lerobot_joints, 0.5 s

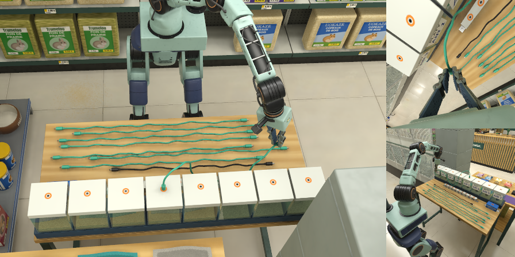R joints -35 51 -20 59 33 67 49, 613 351 1008, 2 27 -96, -60 -76 -23, 12. Torso joints 374. Camera 1407 -89 2280, -56 10 -82, 9 99 6
{"j1.pos": -35.4, "j2.pos": 50.9, "j3.pos": -20.4, "j4.pos": 59.2, "j5.pos": 32.6, "j6.pos": 67.3, "j7.pos": 48.7, "grip.pos": 9, "t1.pos": 373.9}

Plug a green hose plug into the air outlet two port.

{"j1.pos": -38.4, "j2.pos": 41.8, "j3.pos": -23.7, "j4.pos": 72.8, "j5.pos": 21.4, "j6.pos": 56.7, "j7.pos": 32.3, "grip.pos": 0, "t1.pos": 373.8}
